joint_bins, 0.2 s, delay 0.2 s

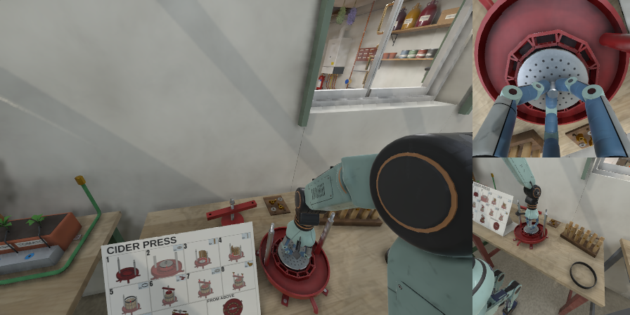R joints 12 12 120 4 38 -38, 370 -82 93, 0 1 -100, 92 38 0, 10, tips 0 -11 146, 13 8 147, -11 6 146. Torso joints 199. Base. Camera 66 194 693, 85 -16 -50, -18 -98 0

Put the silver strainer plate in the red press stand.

128 130 129 128 125 128 0 128 128 128 128 128 128 128 128 128 128 128 128 128
